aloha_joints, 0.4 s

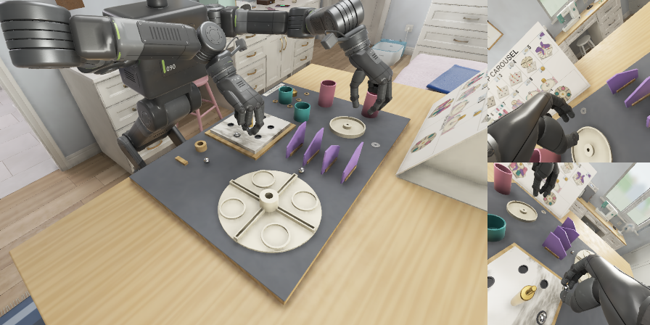R joints 121 36 -109 121 -112 72 -91, 469 -67 965, 0 -1 -100, 100 3 0, 8, tips 15 34 124, 24 57 126, 6 57 125, -10 41 57, -22 41 52. L joints 96 24 -74 71 57 -79 44, 671 163 989, 0 1 -100, -100 0 0, 26, tips 15 -26 124, 24 -67 125, 7 -67 125, -10 -40 66, -21 -39 59. Torso joints 230. Base. Camera 841 -497 1341, -51 55 -66, 76 65 -5
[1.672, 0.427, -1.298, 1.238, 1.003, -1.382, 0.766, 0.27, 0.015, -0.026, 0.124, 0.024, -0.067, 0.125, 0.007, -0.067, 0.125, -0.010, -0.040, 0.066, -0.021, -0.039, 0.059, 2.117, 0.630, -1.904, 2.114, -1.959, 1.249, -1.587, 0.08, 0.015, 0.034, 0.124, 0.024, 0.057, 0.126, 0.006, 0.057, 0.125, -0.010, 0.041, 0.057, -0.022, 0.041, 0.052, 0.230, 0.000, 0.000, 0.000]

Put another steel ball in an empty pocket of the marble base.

[1.670, 0.425, -1.299, 1.238, 1.001, -1.381, 0.768, 0.27, 0.015, -0.026, 0.124, 0.024, -0.067, 0.125, 0.007, -0.067, 0.125, -0.010, -0.041, 0.065, -0.021, -0.039, 0.059, 2.048, 0.495, -1.939, 2.083, -2.045, 1.254, -1.425, 0.00, 0.016, 0.045, 0.120, 0.023, 0.051, 0.124, 0.006, 0.052, 0.124, -0.010, 0.043, 0.056, -0.021, 0.041, 0.051, 0.231, 0.000, 0.000, 0.000]
